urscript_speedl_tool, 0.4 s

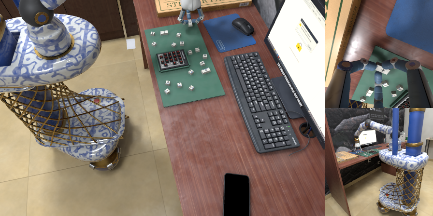R 89 890 1014, 0 100 -1, 12 -1 -99, 16, tips 0 -15 132, 15 7 133, -15 7 133. Base. Camera 1672, -4 85 52, 100 4 0

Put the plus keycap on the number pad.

speedl(in_tool([-0.092, 0.184, -0.037, 0.01, 0.01, -1.33]), a=5)
rq_move(255)
set_thumb([0.000, 0.000, 0.000])
set_index([0.000, 0.000, 0.000])
set_middle([0.000, 0.000, 0.000])
set_base([0.000, 0.000, 0.000])
